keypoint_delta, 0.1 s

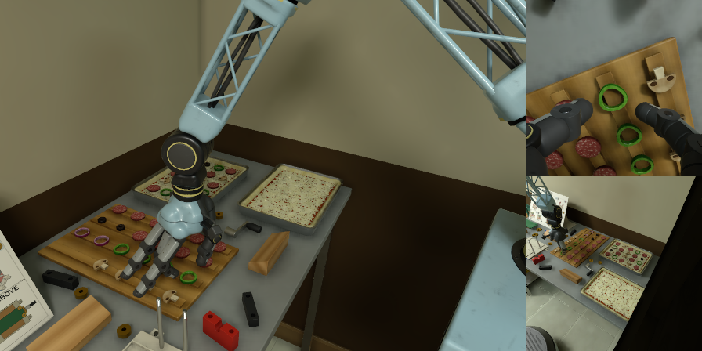R -123 572 656, -2 100 -1, -76 -2 -65, 46, tips 0 -35 176, 30 124 158, 0 33 178, -30 124 158. Camera 1515, 4 46 89, 100 -8 0

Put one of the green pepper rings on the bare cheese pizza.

R500502500503500503496500497t500500500i500502498m500500500r500502498
